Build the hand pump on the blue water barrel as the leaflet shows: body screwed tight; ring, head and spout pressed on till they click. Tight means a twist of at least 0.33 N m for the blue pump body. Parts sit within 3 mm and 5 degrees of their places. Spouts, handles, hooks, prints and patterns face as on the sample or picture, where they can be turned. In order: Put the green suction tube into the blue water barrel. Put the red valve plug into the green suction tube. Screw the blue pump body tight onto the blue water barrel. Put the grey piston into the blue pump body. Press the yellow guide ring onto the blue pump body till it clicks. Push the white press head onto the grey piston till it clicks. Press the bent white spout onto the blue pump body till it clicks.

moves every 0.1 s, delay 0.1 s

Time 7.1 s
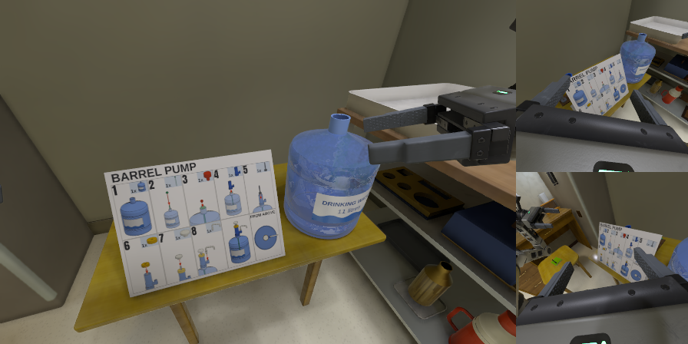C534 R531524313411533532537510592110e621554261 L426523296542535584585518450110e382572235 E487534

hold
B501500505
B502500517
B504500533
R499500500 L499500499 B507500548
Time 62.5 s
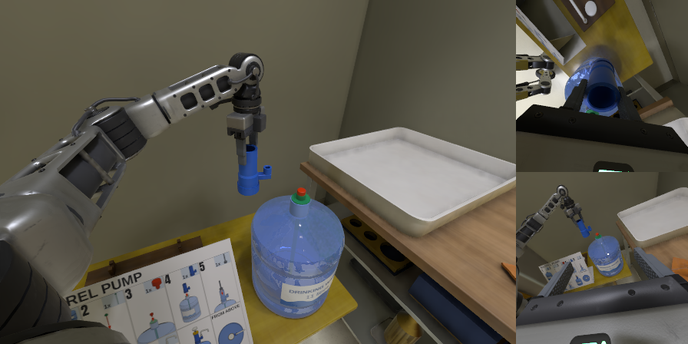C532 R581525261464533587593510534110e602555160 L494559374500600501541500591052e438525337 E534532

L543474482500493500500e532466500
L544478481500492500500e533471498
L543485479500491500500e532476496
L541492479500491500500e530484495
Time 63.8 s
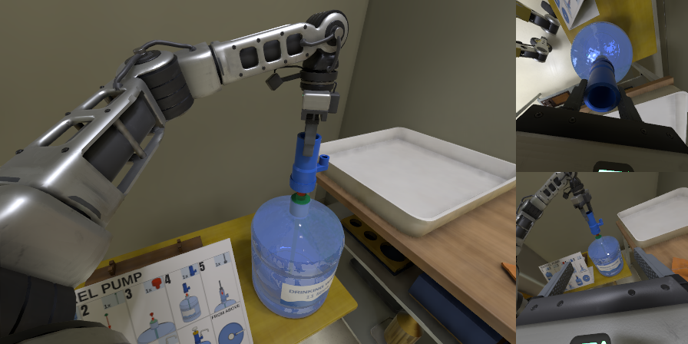C532 R581525261464533587593510534110e602555160 L525548360500600501519499598052e460511335 E534532

L500512500
L501512500500499500500
L500515500
L500520500
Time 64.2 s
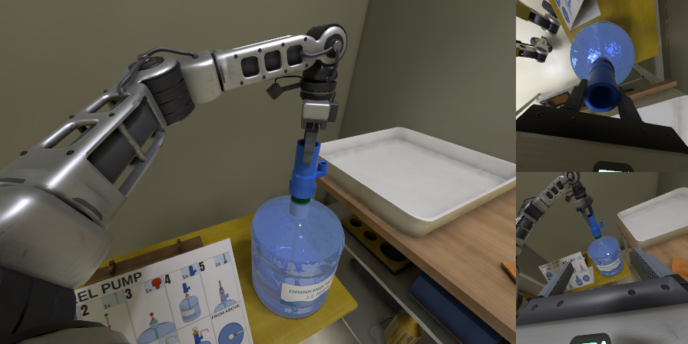C532 R581525261464533587593510534110e602555160 L526554360499600500518500598052e459513336 E534532

L500518500
L500513500
L500510500
L500508500
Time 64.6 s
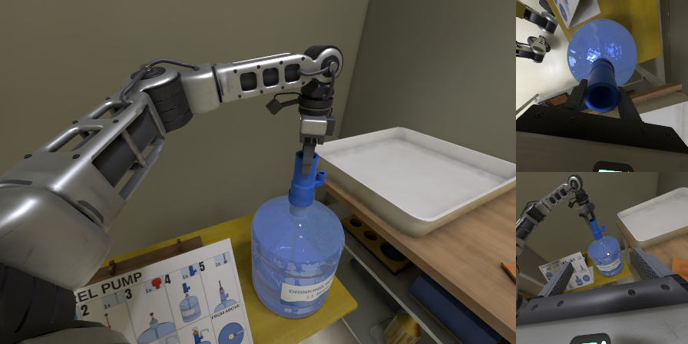C532 R581525261464533587593510534110e602555160 L526561360499600500518500598052e458516337 E534532

L500504500
hold
hold
L501502500500523500500
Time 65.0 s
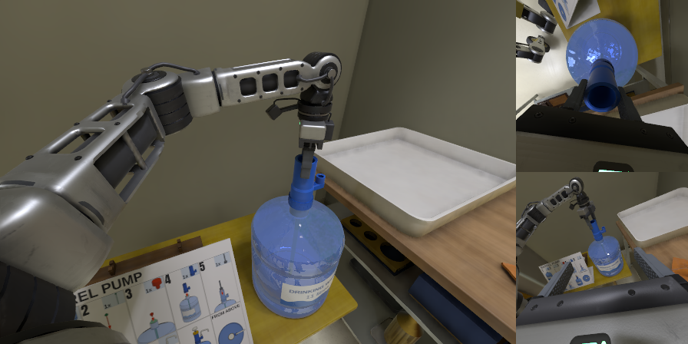C532 R581525261464533587593510534110e602555160 L526562360500600500518500598052e458517337 E534532

L501502500500546500500
L501502500499554500500
L501502500499554500500
L501502500499554500500
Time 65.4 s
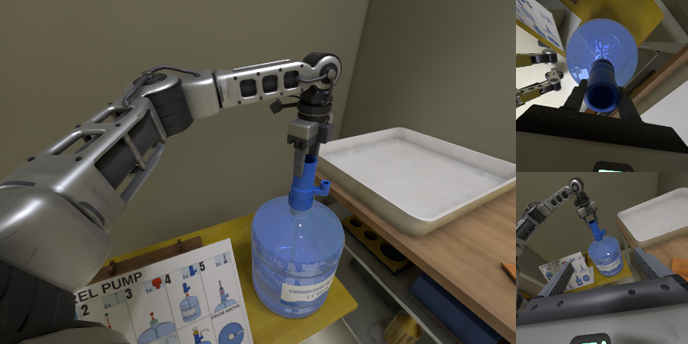C532 R581525261464533587593510534110e602555160 L526562360500600500580500561052e458518337 E534532

L501502500499554500500
L501502499499555500500
L501502499499555500500
L501502500499555501500
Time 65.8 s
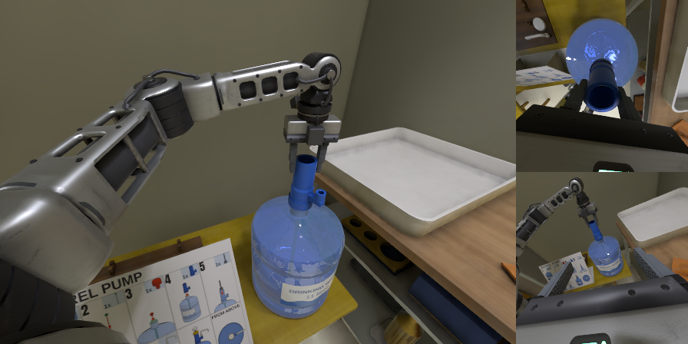C532 R581525261464533587593510534110e602555160 L526563360500600500599500483052e458519337 E534532

L501502500499554501500
L501502500499554501500e500499499
L501502500499555501500
L501502500499555501500
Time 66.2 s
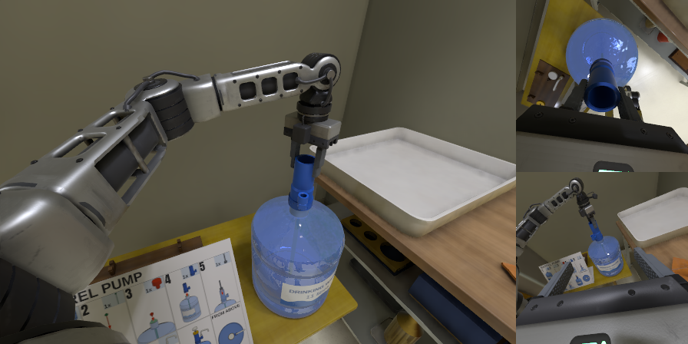C532 R581525261464533587593510534110e602555160 L526563360500600500555500417052e458519338 E534532

L501502500499554501500
L501502500500554500500
L501502499500555500500
L501502499499555501500
